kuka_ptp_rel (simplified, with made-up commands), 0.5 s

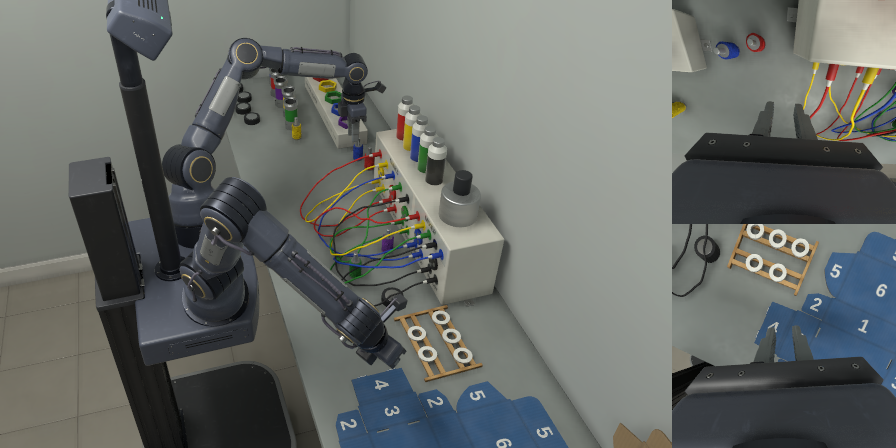R joints 54 13 7 105 18 42 -91, 391 -458 160, 41 22 -88, 47 -88 0, 23. L joints 29 44 35 65 -44 80 6, 571 353 190, 0 -1 -100, -1 -100 1, 28. Torso joints 586. Base. Camera 19 -1293 1301, 22 73 -65, 96 -29 0

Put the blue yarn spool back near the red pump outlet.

R: PTP_REL {A1 -0.02, A2 -0.15, A3 -0.01, A4 -0.04, A5 -0.03, A6 0.18, A7 0.09}
L: PTP_REL {A1 0.31, A2 14.46, A3 -1.70, A4 -29.77, A5 -3.16, A6 7.69, A7 -17.71}
L: GRIP(35.4)
SET_torso({t1 -1.2})
